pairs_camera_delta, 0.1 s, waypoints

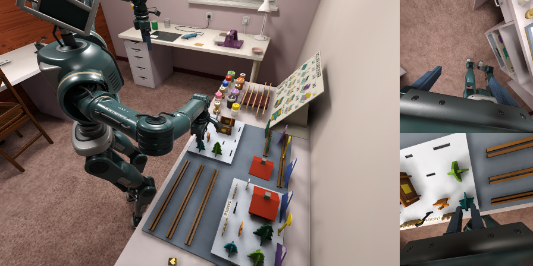R 4 30 879, 1 70 71, -36 67 -65, 19. L -282 -478 1037, 0 70 71, 41 65 -64, 110. Base. Camera 1601, 0 -71 -71

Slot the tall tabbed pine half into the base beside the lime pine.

R: position x=+0 y=-26 z=-27 rotation rx=-0.2 ry=-0.3 rz=+0.2 | L: position x=+0 y=+0 z=+0 | base forward=+0 left=+0 turn_left=+0.0
